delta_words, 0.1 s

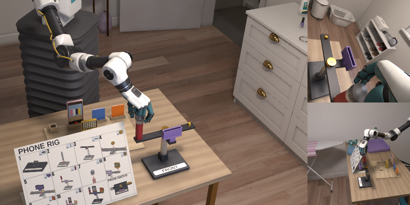R 3 1098 1440, -1 100 -1, 94 0 -33, 42, tips 15 18 124, 24 75 126, 7 76 125, -10 41 65, -21 39 58. Base. Camera 1373, 3 58 81, 100 -5 0

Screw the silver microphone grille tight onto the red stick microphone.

R right 1 up 1 tipaway 1 ccw 19 open 1t500500500i500500500m500500500r500499501l500500502 B500500500
